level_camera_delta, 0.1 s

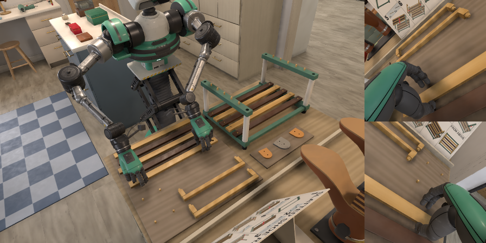R -260 806 616, 1 100 -1, 52 -1 -86, 36, tips 15 21 124, 24 73 126, 7 72 125, -10 40 66, -22 39 59. L -2 807 772, 1 100 -1, -52 1 86, 36, tips 15 -21 124, 23 -72 126, 6 -72 125, -10 -40 66, -21 -38 59. Base. Camera 839, -7 65 76, 99 11 0

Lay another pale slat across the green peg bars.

R500508500500500500499t500500500i500500500m500500500r500500500l500500500 L499507501500500500501t499500500i500500500m500500500r500500500l500500500 B500500500
